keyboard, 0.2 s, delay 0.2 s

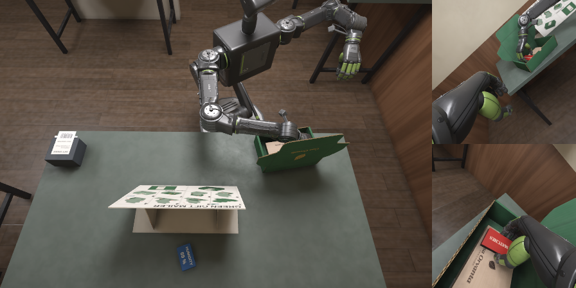R 374 938 473, 0 100 1, 99 0 16, 40, tips 15 15 124, 21 70 125, 4 71 125, -13 72 122, -27 68 110. L 583 809 786, -6 94 -33, 16 34 93, 31, tips 15 -24 124, 21 -70 125, 4 -70 125, -13 -70 121, -27 -72 109. Base. Camera 1763, 1 89 46, 100 -1 0

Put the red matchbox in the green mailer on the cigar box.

R> z8 thumb 0 -6 0 index 0 5 0 middle 0 4 0 ring 0 5 0 little 0 5 0 L> x1
